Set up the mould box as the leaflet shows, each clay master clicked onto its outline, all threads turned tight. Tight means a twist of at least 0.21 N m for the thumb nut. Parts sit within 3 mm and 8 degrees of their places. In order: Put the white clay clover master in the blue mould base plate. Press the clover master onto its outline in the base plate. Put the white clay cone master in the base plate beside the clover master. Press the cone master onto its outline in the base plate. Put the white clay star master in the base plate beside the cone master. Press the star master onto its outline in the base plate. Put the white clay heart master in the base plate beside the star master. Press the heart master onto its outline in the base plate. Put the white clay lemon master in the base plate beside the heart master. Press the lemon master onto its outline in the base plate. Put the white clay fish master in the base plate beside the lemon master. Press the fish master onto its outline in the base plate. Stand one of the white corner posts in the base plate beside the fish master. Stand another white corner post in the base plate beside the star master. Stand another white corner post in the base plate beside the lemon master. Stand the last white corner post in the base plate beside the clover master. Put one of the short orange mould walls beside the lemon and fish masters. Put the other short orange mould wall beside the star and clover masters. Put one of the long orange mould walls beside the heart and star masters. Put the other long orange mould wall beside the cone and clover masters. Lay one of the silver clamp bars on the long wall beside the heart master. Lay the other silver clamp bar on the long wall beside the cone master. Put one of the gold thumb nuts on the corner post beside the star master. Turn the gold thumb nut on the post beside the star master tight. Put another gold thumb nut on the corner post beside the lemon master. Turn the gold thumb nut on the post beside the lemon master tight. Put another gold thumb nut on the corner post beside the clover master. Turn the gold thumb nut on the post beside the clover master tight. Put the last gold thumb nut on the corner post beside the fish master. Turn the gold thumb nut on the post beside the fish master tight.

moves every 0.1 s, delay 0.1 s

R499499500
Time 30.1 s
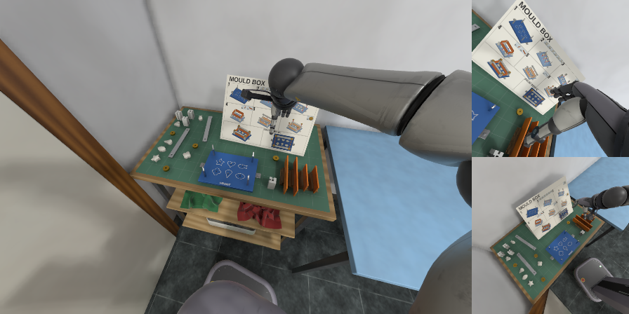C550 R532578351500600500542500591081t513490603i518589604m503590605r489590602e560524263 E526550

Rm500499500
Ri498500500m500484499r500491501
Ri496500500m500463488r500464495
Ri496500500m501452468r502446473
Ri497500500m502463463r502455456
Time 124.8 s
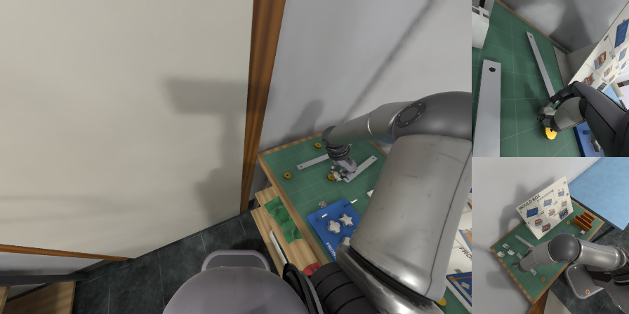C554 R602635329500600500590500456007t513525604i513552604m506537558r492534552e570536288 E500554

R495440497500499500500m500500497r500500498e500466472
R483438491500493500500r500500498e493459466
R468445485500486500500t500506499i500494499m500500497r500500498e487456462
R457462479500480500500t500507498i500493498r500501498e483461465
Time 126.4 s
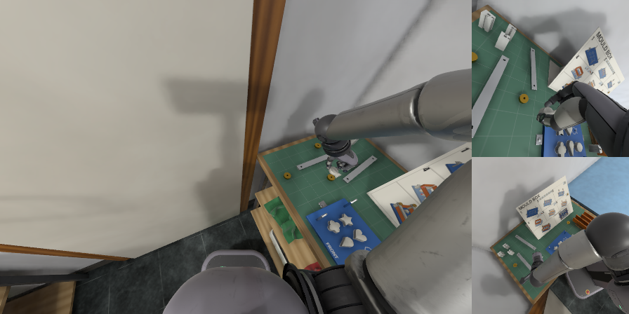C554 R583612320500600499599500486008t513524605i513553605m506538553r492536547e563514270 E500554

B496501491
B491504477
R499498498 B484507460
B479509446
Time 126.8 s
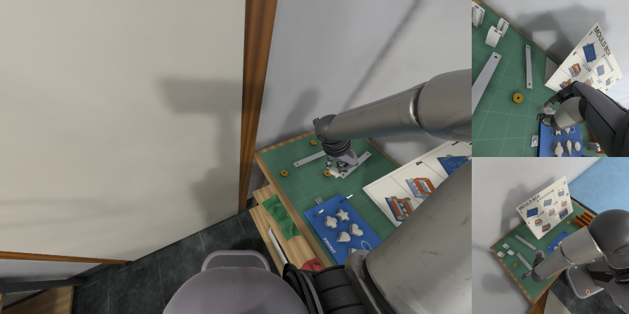C554 R583612320500600499599500486008t513524605i513553605m506538553r492536547e563514269 E500554

B475511437
B473512432
B473512432
B476510437
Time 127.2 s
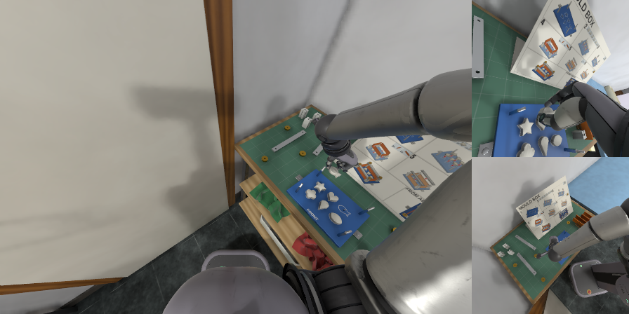C554 R583612320500600499599500486008t513524605i513553605m506538553r492536547e562514273 E500554

B480509446
B484507459
B490504475
hold
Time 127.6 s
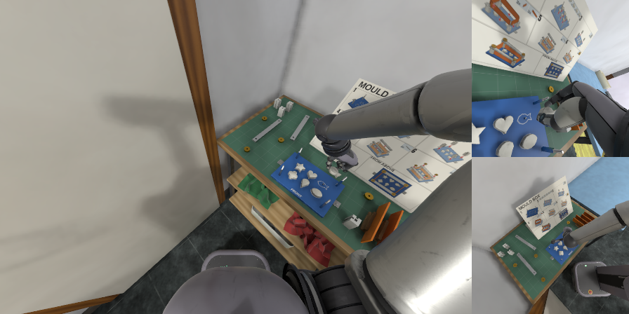C554 R583612320500600500599500486008t513524605i513553605m506538553r492536547e563515271 E500554

hold
hold
hold
hold
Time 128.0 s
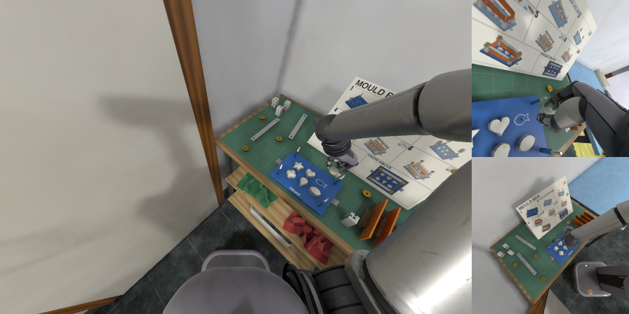C554 R583612320500600499599500486008t513524605i513553605m506538553r492536547e563514270 E500554

hold
hold
R498508499
R497518498
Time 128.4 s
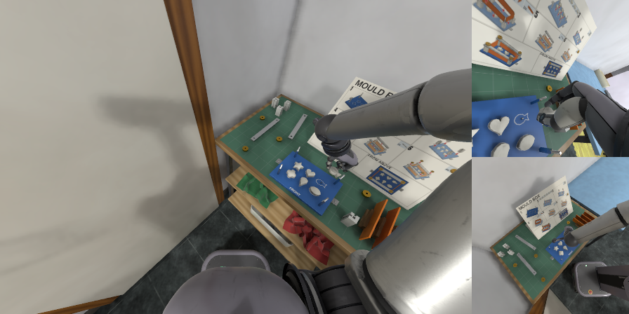C554 R583613320500600499599500486008t513524605i513553605m506538553r492536547e563515271 E500554

R497531498500501500500
R498540499e497518527
R499540500e498520528
R500536500e498519524
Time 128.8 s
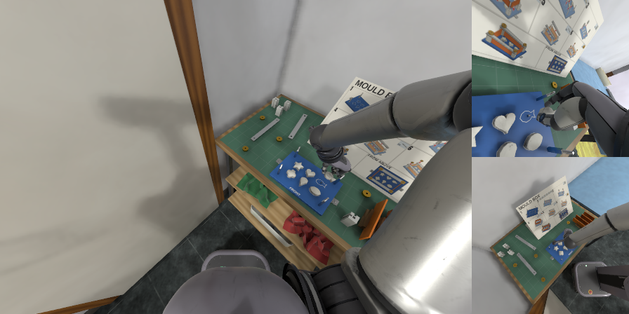C554 R583623320500600499599500485008t513524605i513553605m506538553r492536547e562519278 E500554

R499526499e498515518
R499517499e498510512
R499509499e499506507
R499505500e500504504
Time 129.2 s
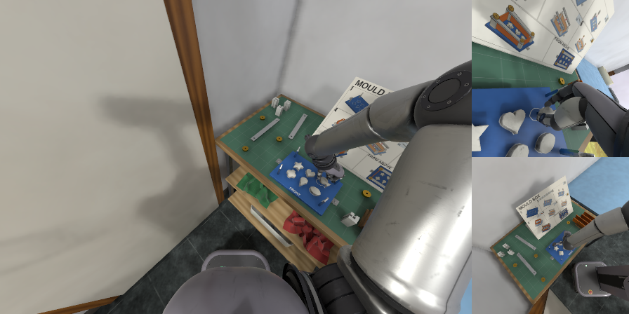C554 R583631320500600499599500485008t513524605i513553605m506538553r492536547e561523283 E500554

R499503499e500502502
Re500501501
hold
hold
